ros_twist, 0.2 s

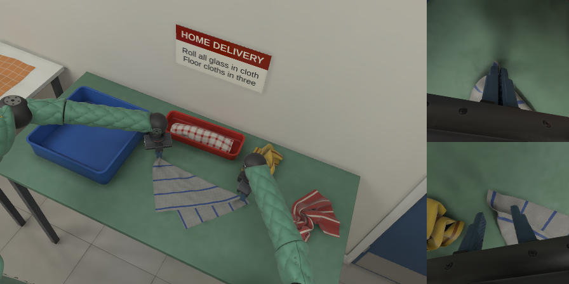R 858 -335 923, 0 0 -100, -100 6 0, 40. L 867 88 882, 0 0 -100, 65 -76 0, 2. Camera 115 -472 2140, 58 24 -78, 47 -88 8

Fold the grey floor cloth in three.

right_twist: {linear: {x: -0.053, y: 0.042, z: 0.026}, angular: {x: 0.01, y: -0.02, z: -0.40}}
right_gripper: {position: 0.040}
left_twist: {linear: {x: -0.002, y: 0.000, z: 0.002}, angular: {x: 0.00, y: 0.00, z: 0.00}}
left_gripper: {position: 0.003}
